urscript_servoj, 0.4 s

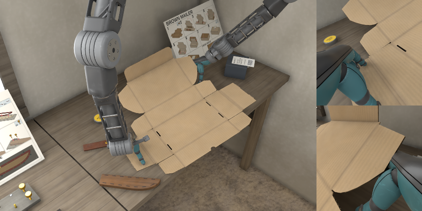R joints -7 45 -69 89 -69 -1 126, 145 -99 85, -28 42 -86, 85 52 -2, 49, tips 15 3 124, 15 91 125, 6 43 74, -10 40 66. L joints -41 33 -42 55 27 41 21, -77 286 12, -6 -36 -93, -99 14 1, 73, tips 16 13 123, 15 -107 123, 6 -43 74, -10 -40 66. Torso joints 693. Base. Camera -852 627 966, 67 -37 -65, -48 -88 1
servoj([-0.1184, 0.7822, -1.2018, 1.5620, -1.1967, -0.0114, 2.1932]) # right
rq_move(125) # right
set_thumb([0.015, 0.003, 0.124]) # right
set_index([0.015, 0.091, 0.125]) # right
set_middle([0.006, 0.043, 0.074]) # right
set_ring([-0.010, 0.040, 0.066]) # right
servoj([-0.7118, 0.5814, -0.7382, 0.9522, 0.4656, 0.7101, 0.3585]) # left
rq_move(60) # left
set_thumb([0.016, 0.013, 0.123]) # left
set_index([0.015, -0.107, 0.123]) # left
set_middle([0.006, -0.043, 0.074]) # left
set_ring([-0.010, -0.040, 0.066]) # left
set_torso([0.693])
set_base([0.000, 0.000, 0.0000])

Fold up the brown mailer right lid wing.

servoj([0.2863, 0.9054, -1.7419, 1.7672, -0.7167, -0.2724, 1.9758]) # right
set_thumb([0.016, 0.003, 0.124]) # right
set_index([0.015, 0.090, 0.125]) # right
servoj([-0.6817, 0.5536, -0.7504, 0.8902, 0.4527, 0.7369, 0.3620]) # left
rq_move(99) # left
set_thumb([0.005, 0.003, 0.125]) # left
set_index([0.012, -0.105, 0.123]) # left
set_middle([0.006, -0.043, 0.075]) # left
set_ring([-0.011, -0.040, 0.066]) # left
set_torso([0.691])
set_base([0.000, 0.000, -0.0003])
